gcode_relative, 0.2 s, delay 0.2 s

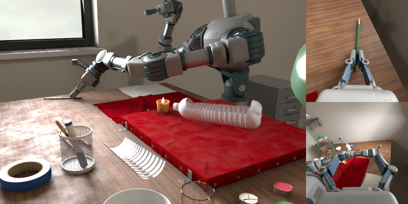R 346 -244 1132, 65 76 -7, 72 -64 -27, 96. L 739 -87 759, 69 -2 -72, -3 -100 0, 6. Base. Camera 592 1272 1124, -15 -95 -29, -99 16 1

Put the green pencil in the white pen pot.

T2 G91 G1 X-3.0 Y19.1 Z18.9 A3.9 B0.7 C-3.7 S0.0
